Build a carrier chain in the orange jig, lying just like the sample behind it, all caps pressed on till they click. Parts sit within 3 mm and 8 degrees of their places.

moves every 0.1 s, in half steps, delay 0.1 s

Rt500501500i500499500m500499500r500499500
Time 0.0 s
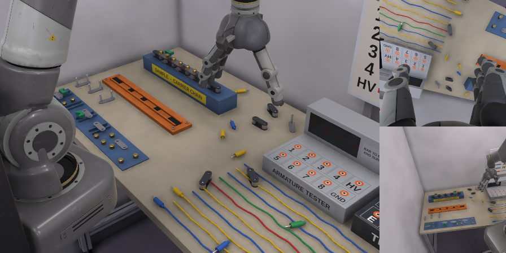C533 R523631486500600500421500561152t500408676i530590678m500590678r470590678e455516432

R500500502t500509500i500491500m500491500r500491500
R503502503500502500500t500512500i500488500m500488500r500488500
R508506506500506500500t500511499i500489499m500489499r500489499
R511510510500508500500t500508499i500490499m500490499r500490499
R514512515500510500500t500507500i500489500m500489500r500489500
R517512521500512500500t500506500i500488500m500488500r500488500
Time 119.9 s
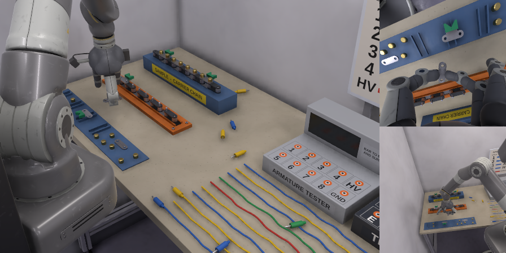C533 R435675552499600502461498592010t500481657i530606670m500515660r470607670e439539479

R517500537500428502500
R517500537502428500500i500501500
R517500537502428500500
R518500539500428500500
R518500539500428500500
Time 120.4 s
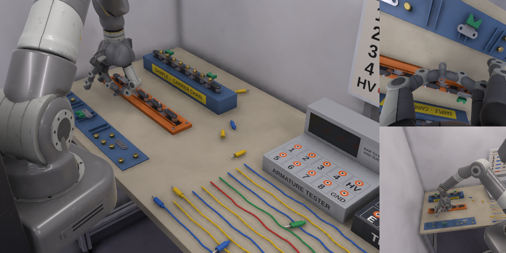C533 R440675562498600501411497545010t500481657i530608670m500515660r470607670e449546484

R517500537500428500500
R517500537502428500500
R516500539502428500500
R517502537500430500500
R514504534500434500500
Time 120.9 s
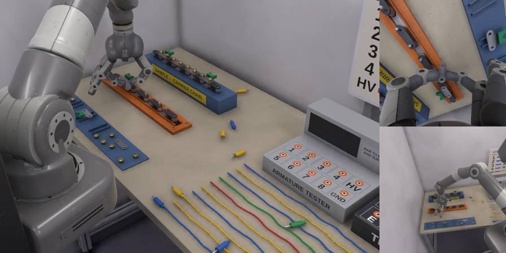C533 R445675573498600499403497478010t500481657i530608670m500515660r470607670e455556489

R514506532502440500500
R510510522502456500500
R505514513500474500500
R501508506500488500500
hold
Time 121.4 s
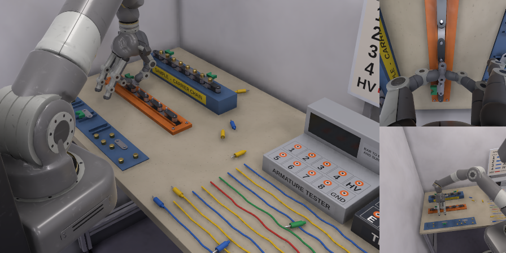C533 R447677579498600498420497440010t500481657i530608670m500515660r470607670e457563493

hold
R502500500
hold
hold
hold
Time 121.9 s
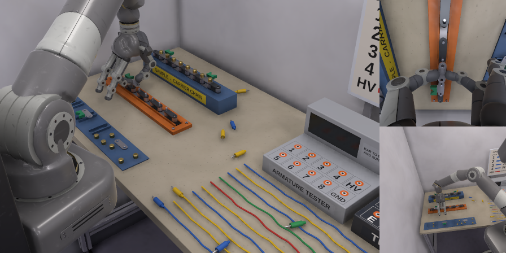C533 R448677579498600498420497440010t500481657i530608670m500515660r470607670e457563493

R504500493
R509502487500500502500
R508504492
R503506497
R500512500
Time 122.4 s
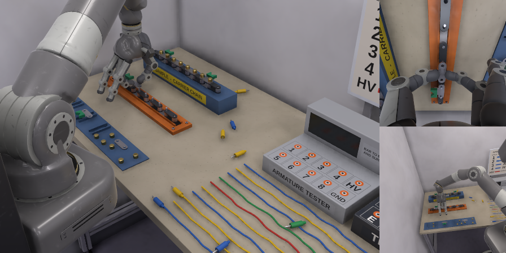C533 R449678578497600499420497439010t500481657i530608670m500515660r470607670e459563492

R502514500
R502512500
R500512500
hold
hold
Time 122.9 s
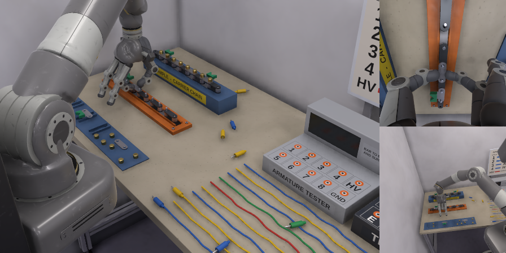C533 R449681578497600499420497440010t500482657i530608670m500515660r470607670e459564493

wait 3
R500502500t500501499m500498499
Rt500501500m500499500
Rt500498500m500502500
Rt500497500m500503500
Rt500495500m500505500
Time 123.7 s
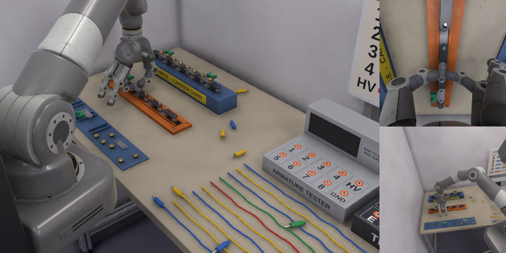C533 R449681578497600499420497440011t500481657i530608670m500515660r470607670e459564493

Rt500494500i500507495m500508500r500508495
Rt500495500i500512491r500512492
Ri500513490r500512491
Ri500510492r500509493
R500498498t500497501i500506495m500503500r500506495
